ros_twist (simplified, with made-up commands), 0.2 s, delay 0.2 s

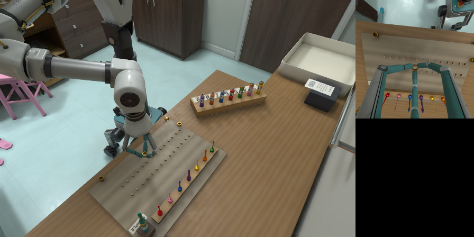R 424 -473 83, 0 0 -100, 59 80 0, 12, tips 0 -12 198, 11 7 199, -11 7 199. Base. Camera 724 -790 724, -31 60 -74, 89 45 -1

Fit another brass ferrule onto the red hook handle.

twist: {linear: {x: 0.087, y: 0.220, z: 0.036}, angular: {x: 0.00, y: 0.00, z: 0.10}}
gripper: {position: 0.000}
thumb: {thumb_x: 0.000, thumb_y: 0.000, thumb_z: 0.000}
index: {index_x: 0.000, index_y: 0.000, index_z: 0.000}
middle: {middle_x: 0.000, middle_y: 0.000, middle_z: 0.000}
cmd_vel: {linear: {x: 0.000, y: 0.000}, angular: {z: 0.00}}
